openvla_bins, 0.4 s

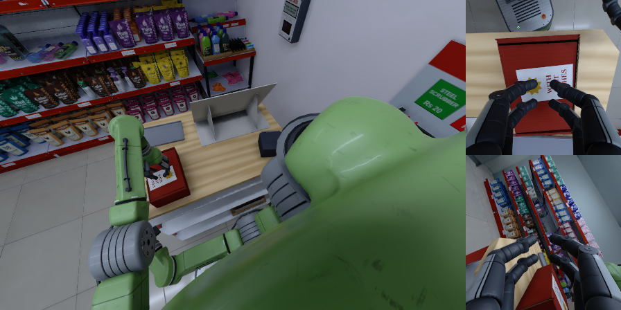R -396 226 594, -76 -58 29, 29 -70 -65, 19, tips 18 -18 146, 18 17 147, -18 17 147, -18 -17 147. L -304 71 670, 0 58 82, -94 28 -19, 19, tips 19 17 147, 18 -17 147, -18 -17 146, -18 17 146. Base. Head -41 57. Camera 1581, 0 -55 -84

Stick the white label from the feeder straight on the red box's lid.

128 128 128 128 128 128 38 128 128 128 128 128 128 128 128 128 128 128 128 121 141 145 136 125 116 37 128 128 128 128 128 128 128 128 128 128 128 128 128 128 128 128 128
